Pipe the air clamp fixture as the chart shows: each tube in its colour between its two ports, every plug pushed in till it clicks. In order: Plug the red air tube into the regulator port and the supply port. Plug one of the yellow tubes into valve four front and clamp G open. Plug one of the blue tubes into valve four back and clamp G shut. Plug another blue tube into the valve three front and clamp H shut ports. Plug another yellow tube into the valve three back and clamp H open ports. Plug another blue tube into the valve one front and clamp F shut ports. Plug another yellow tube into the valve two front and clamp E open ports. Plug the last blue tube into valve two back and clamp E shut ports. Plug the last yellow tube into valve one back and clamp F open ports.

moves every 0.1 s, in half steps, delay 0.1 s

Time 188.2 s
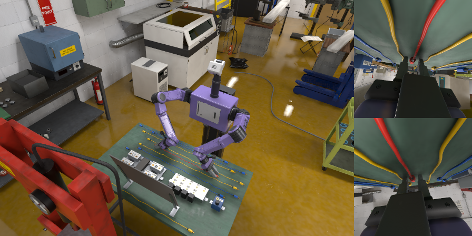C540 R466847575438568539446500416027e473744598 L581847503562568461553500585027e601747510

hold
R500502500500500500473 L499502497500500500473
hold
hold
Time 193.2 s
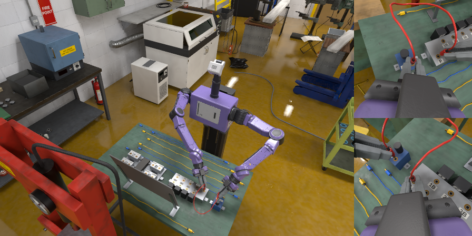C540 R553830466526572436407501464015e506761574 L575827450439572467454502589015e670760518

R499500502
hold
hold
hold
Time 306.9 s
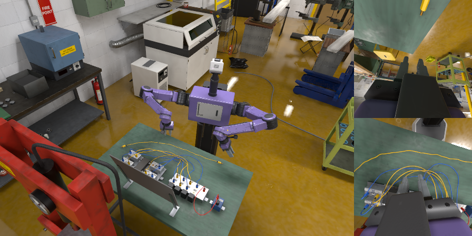C540 R488798559506598518599496487027e445748623 L608817526552582479535502594026e657742534

R389520518485530531500 L466516499498504492500
R394522519482528533500 L468516500498504492500
R394524517479526534500 L469516499496504491500
R396526518475526532500 L469516499496502491500e447508489
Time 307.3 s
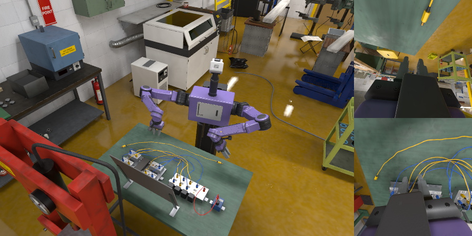C540 R467801563493599511594511467027e443755635 L601820526557579476538501593026e646741531

R397530516475526529500 L469518501495502493500
R399532517475526529500 L469518501497504494500
R399534517475526529500 L471520502498504492500
R399534517473524528500 L471520502498504492500
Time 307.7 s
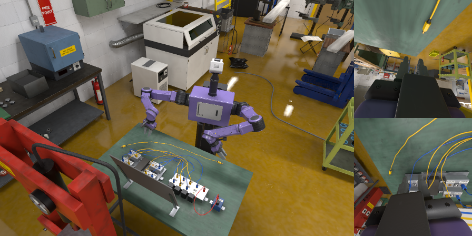C540 R448806565475597498584520450027e444767647 L596823526561575473539502592026e635742530

R399534517469524526500 L473522503496502491500
R402536516468524525500 L475524504496502491500
R403538517468524525500e535558561 L479528509496504491500
R404540515468522525500 L483528511498504492500
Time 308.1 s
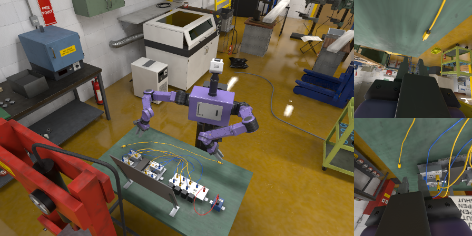C540 R430812568459590485571522433027e448779658 L590827526565570470541501591026e625744530

R406544516466522524500 L489530512498504492500
R409548516464520523500 L495530513498504492500e468524500
R416556515462520522500 L503530515495504493500
R424562513462518522500e544550536 L509530517495502493500
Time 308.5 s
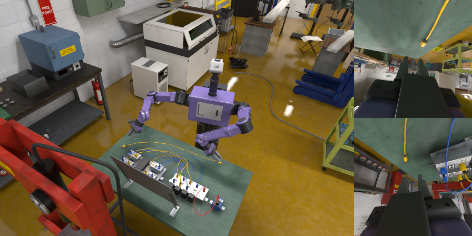C540 R413820571444579474558515420027e455788667 L588833529568566468543500590026e617748530

R440568510464516519500e540546527 L512528516497502494500
R455572507470512517500e535540519 L512526516498502495500
R475572504480508512500e524528511 L510524515
R489566503e513518505 L508522514
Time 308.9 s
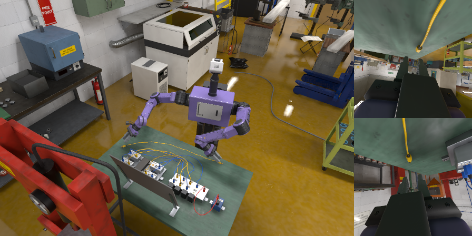C540 R401832572433565465548503412027e461796672 L590838532570562465545500590026e613751530

R498544503
L503506504
R502506501
L502500501
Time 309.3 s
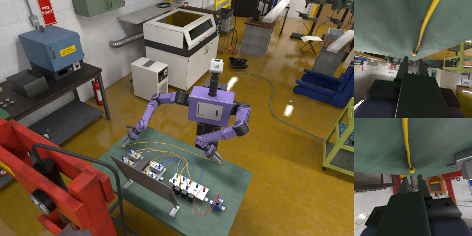C540 R399841573430562464547500412027e463798672 L591841533570561465545500589026e612753530

hold
R498502499 L500502500
R498512499500502500500 L503512499
R500524500499506502500 L504524500
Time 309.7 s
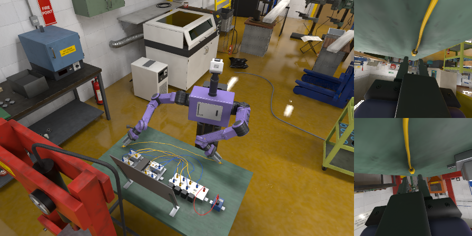C540 R399841573430562463547500412027e463798672 L591841533570562465545500589026e612753530

R500528500 L504530500
R502526501 L502526501
R502516501 L500516500
hold
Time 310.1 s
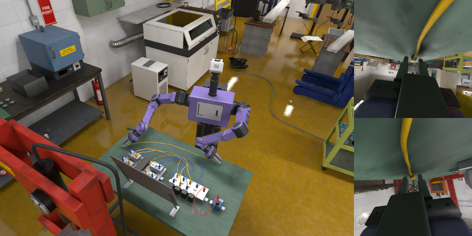C540 R399846573429561465544500410027e463799671 L591846533571561465545500589026e611757530

L500502500
hold
R500500500501500498473 L500502500502500501474
hold
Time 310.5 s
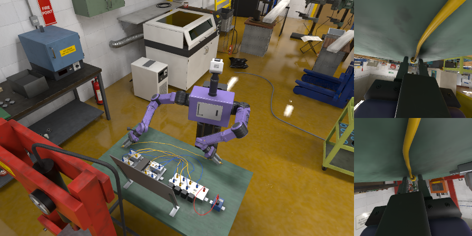C540 R399846573429561465544500410027e463799671 L591846533571561465545500589026e611757530

hold
hold
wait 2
R509478491496504495500e504508497 L492482489500500504500e515492497
R518458485491510491500e502512492 L485464478501498510500
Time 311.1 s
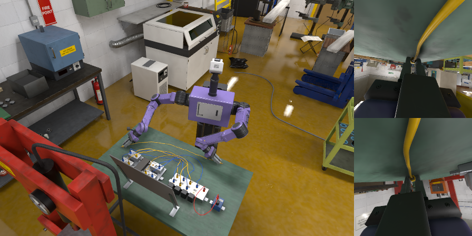C540 R399846573429562465544500410015e462799671 L591846533570562465545500589015e611757529

R522440480486520483500e497514485 L479448468504494518500
R525436480482526479500e492512477 L477446467503492523500
R527434481480530475500e487510470 L476446466503490527500
R528434479481530473500e485508466 L473444467502490529500
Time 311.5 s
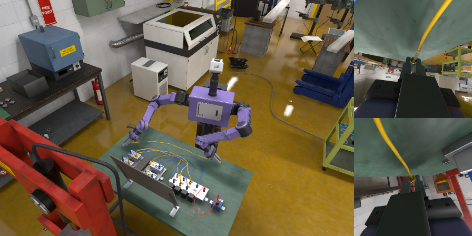C540 R403837570432565468534490407015e462801669 L588839529565569468542502591015e619753528

R528436479479530472500 L472444464504492530500
R526436478479530472500e469482465 L472444464504492530500
R529438477479530472500e457452471 L472448464504490530500
R532438475481530473500e450430474 L470448463502490529500
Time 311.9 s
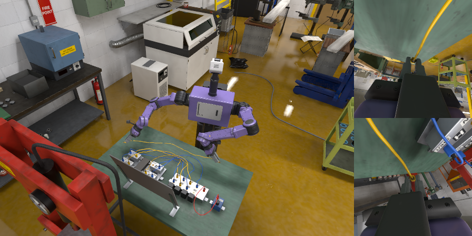C540 R408826566438573471513472405015e459802663 L583828522553581473536508593015e629749528

R534440471481530473500e454428472 L470448460503490527500
R537442470482530471500e460432469 L468450459505492528500
R539444467480530470500e465428469 L467452456504492530500
R543448464479530472500 L465456453504490530500
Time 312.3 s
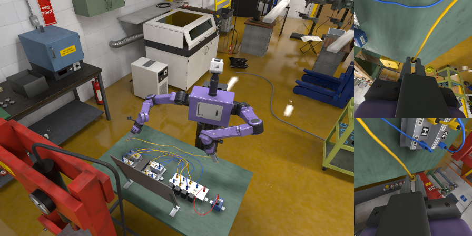C540 R414814561445579472489460409015e451790658 L577819515539589478528511595015e637747528

R546452462479530472500 L464458450502490529500
R547456460479530472500 L462460449504490530500
R549462457479530472500 L460462448504492530500e511516497
R553466454479530472500 L459466445504492530500e505520496
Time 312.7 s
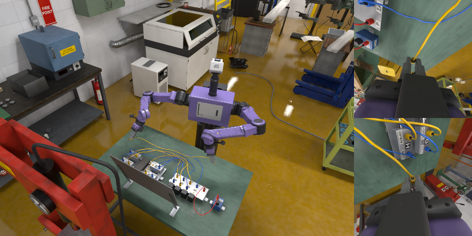C540 R422805554454584471464453419015e446777652 L570811506523596482520513597015e640748528

R557472452479530472500 L458474444502492529500e498524495
R555476451479530472500 L457478442501490531500
R556482449479530472500 L455482441501490531500
R558488450479528472500 L455486441503490531500
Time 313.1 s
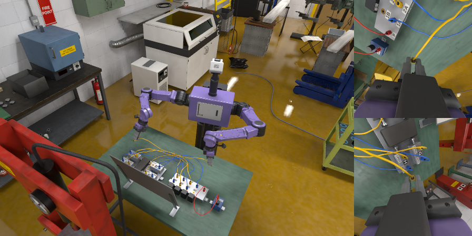C540 R432800546463587468441452435015e443765646 L563805496506599486512514598015e640752527

R559492448479528472500 L455492441504492530500
R559496448479530472500 L454496438504492530500e482532495
R560500446477530471500 L453500437502490529500e473534494
R560502446476530473500 L452502439501490531500
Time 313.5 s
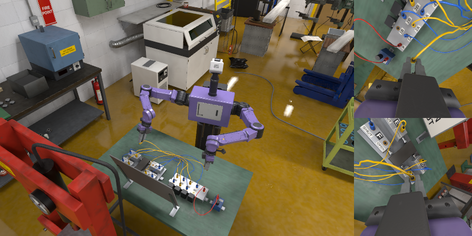C540 R443798536472589463422457454015e443755639 L555803485488599488503512599015e637756526

R560506446477528471500 L453506440501490531500
R557508447479528472500 L453508440501490531500
R556516449479528472500 L455516441504490530500
R553524450478530474500 L456524443504490530500
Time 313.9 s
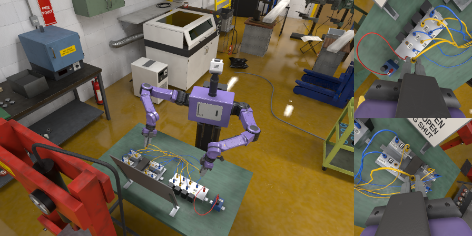C540 R454799527480587456409467476015e445748632 L546804473471595489495510599015e632761526

R547538457476530473500 L463540452502492529500
R537550466476530473500e499502486 L469550462501490531500e493552501
R523560479477528471500 L479560477501490531500
R511566488479528472500 L486566492504490530500
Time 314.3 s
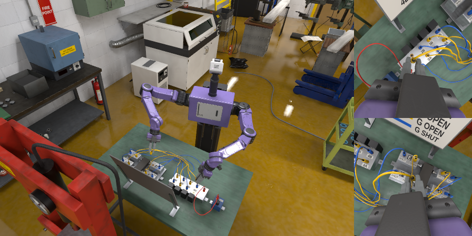C540 R463805518485584448402481499015e446745626 L539810464455588489488506599015e627767526

R505570496481526476500 L494566499503492527500
R501568498483522481500 L495566502502494522500
R500568500488514489500 L497566501501496514500
R500562500 L498562503e502540508
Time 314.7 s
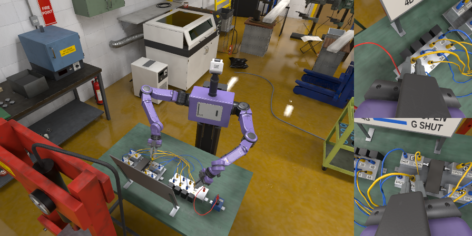C540 R464818516488579440401498517015e445749625 L537822462441580488481502598015e631777526

R499542502498500499500 L501542503
R501520503 L499520502
L500504500
hold
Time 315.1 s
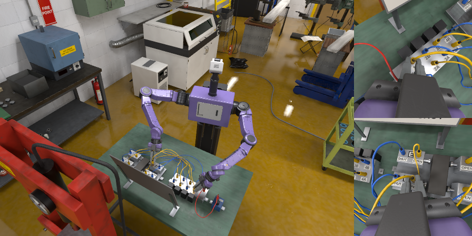C540 R464826516488578439402501519015e444751623 L537831462439578487481501598015e632782527

hold
hold
hold
hold
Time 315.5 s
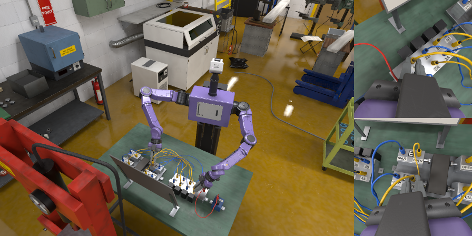C540 R464826517488578438402500519015e444751623 L537830462439578487481501598015e631782527

hold
hold
hold
hold
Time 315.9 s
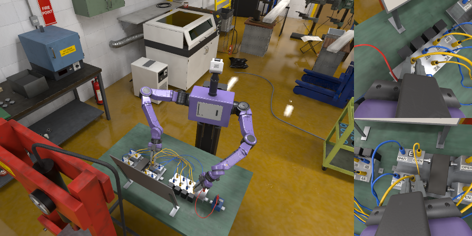C540 R464826517488578438402500519015e444751623 L537830462439578487481501598015e631782527

hold
hold
hold
hold
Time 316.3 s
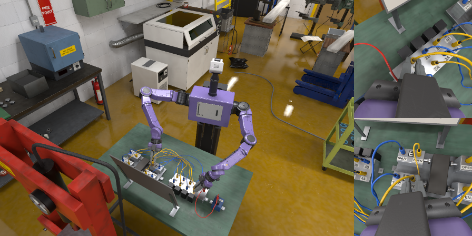C540 R464826517488578438402500519015e444751624 L537830462439578487481501598015e631782527

R500504500 L501504503
R499510497 L501510503
R499518497 L501520503502500501500
R501522498e498512495 L500524500
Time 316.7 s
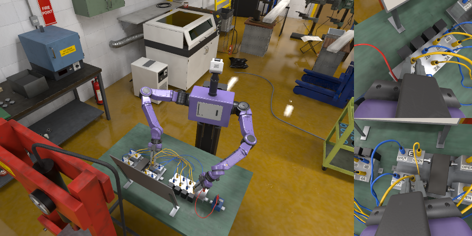C540 R464827517488578439402500519015e444751623 L537831463439578487481501598015e632783527

R502518501e498510499 L500520500
hold
R500506500501500498500
hold
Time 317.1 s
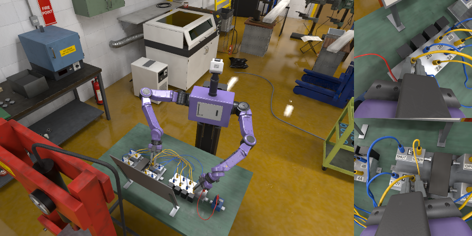C540 R464830516488578438402500519015e444753622 L537834463438577487481500598015e631784528

hold
hold
R500512500503500499500 L499512502501500498500
R500520500 L499520502502500497500
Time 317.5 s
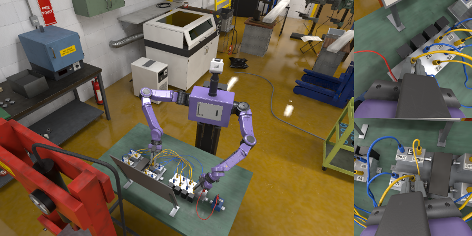C540 R464830516489578438402501519015e444753622 L537834463438577487481500598015e631784528

R500526500504500497500 L497528501503500495500
R500526500 L498528499
R500530500505500498500 L497530501
R498532499 L498532499
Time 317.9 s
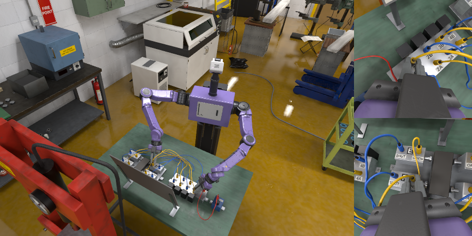C540 R464831516489577438402501519015e444753621 L537835463439578487480501598015e630784528

L498530499
hold
hold
R498516499504500497500 L497516501502502497500
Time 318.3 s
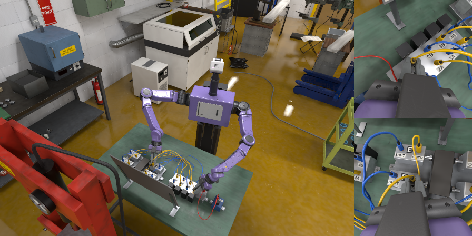C540 R464832517488578438402500519015e445753620 L537837463438578487480500598015e629785528

R499508497501500498500 L497510501501502498500
R499504497500500500500 L498504499
R499502497500500500510 L498502499500502500510
R499500497500500500508 L498500499500500500508
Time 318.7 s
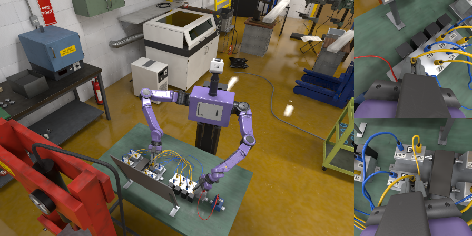C540 R464832517488577438402501519015e444754621 L537837463438578487480500598015e630785528

hold
L498500499
R501496503 L502496501
R504478518 L516478504
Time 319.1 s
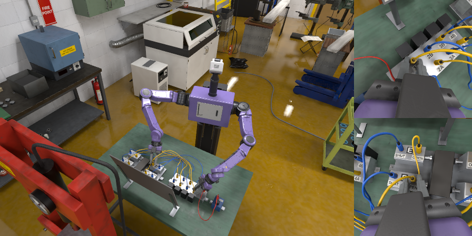C540 R464832516488577438402501519023e444753621 L537837463438578487480500598022e631785528

R506454535 L536454506
R502424549 L552426509e565474498
R499408555 L560406508
R492396551 L557396504
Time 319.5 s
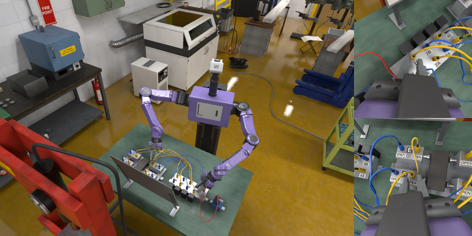C540 R465825521488577438402501519023e443755630 L542830463438578487480500598023e638782527

R485396544500500500512 L550394500500502500512
R480402537 L542402498e536462502
R480412532500500500512 L536410497501502498512e524466502
R485426526 L531424497e517474503
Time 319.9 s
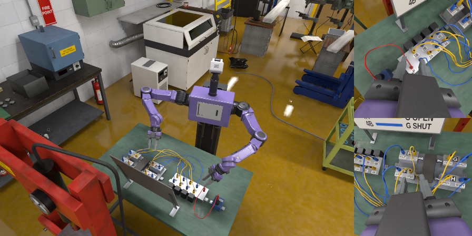C540 R462806530489577437402501519035e443765644 L552811464438577487481501598035e648774527

R488440521 L525438496500500500500
R490462513502500501500 L514462499
hold
hold
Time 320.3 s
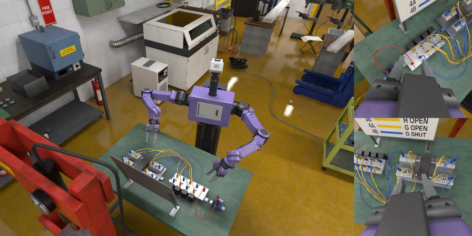C540 R460795534489577437402501519047e444769648 L556799463438577487481501598047e650770528

hold
hold
R502500501
hold
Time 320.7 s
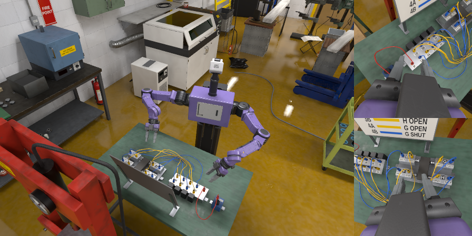C540 R460794534488577437402501519047e444769648 L556798463438578487481501598047e650769528

hold
hold
hold
hold
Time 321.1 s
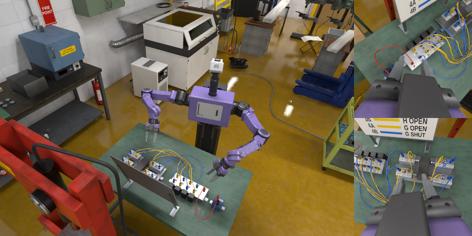C540 R460794534488577437402501519047e444769648 L556798464438578487481501598047e650769528

hold
hold
hold
hold
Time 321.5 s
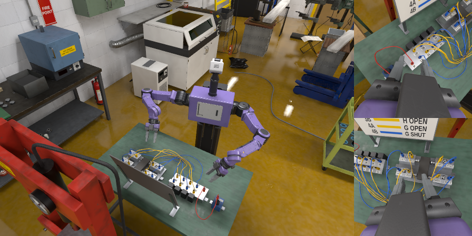C540 R460794534488577437402501519047e444769648 L556798464438578487481501598047e650769528

done
